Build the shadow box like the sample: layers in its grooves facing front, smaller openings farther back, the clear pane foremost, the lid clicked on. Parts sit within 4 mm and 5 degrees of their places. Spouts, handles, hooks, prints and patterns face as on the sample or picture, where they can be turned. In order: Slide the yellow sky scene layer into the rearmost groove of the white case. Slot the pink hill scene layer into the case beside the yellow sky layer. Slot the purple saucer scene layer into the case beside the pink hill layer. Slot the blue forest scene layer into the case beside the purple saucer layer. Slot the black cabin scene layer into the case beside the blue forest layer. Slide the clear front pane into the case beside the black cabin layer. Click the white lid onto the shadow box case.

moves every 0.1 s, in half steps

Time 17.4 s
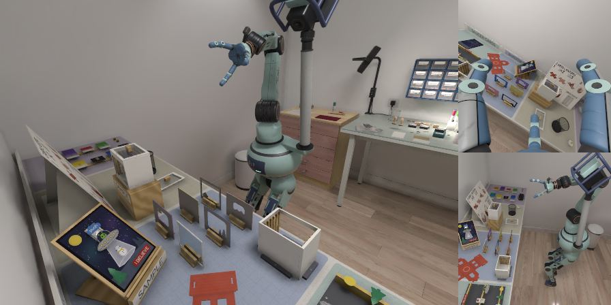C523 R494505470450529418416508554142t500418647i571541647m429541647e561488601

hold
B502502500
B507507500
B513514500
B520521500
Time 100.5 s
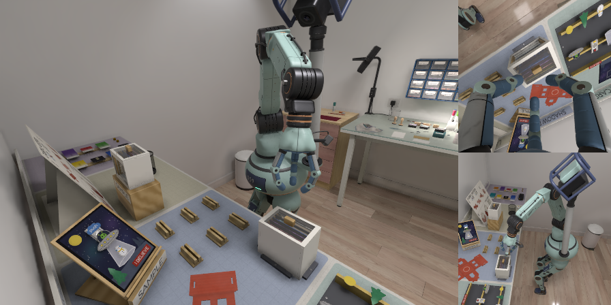C523 R536575375494598479474478406044t500470646i526515646m474515646e535489471

done
